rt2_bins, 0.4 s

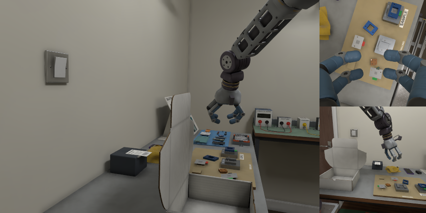R 611 -432 209, 14 -39 -91, -94 -33 0, 36, tips 18 -26 130, 18 26 131, -18 26 131, -18 -25 130. Camera 556 549 360, 31 -95 -10, -95 -31 2

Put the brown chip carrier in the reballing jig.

0 128 128 99 128 128 128 182 128 128 128 128 128 128 128 128 128 128 128 128
